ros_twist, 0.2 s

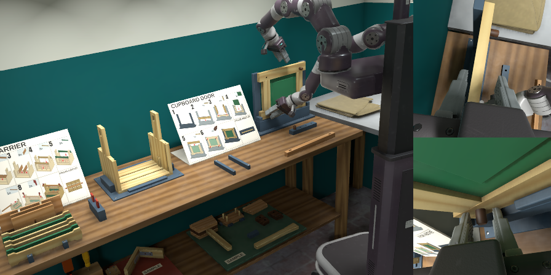R 567 225 96, 56 62 -54, 20 -74 -64, 32. L 620 113 363, 15 -52 -84, -97 -26 -1, 42. Base. Camera -1279 1090 832, 89 -25 -38, -30 -95 -9

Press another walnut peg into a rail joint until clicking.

right_twist: {linear: {x: -0.015, y: -0.001, z: 0.002}, angular: {x: 0.00, y: 0.00, z: 0.00}}
right_gripper: {position: 0.032}
left_twist: {linear: {x: 0.000, y: 0.000, z: 0.000}, angular: {x: 0.00, y: 0.00, z: 0.00}}
left_gripper: {position: 0.042}
cmd_vel: {linear: {x: 0.000, y: 0.000}, angular: {z: 0.00}}
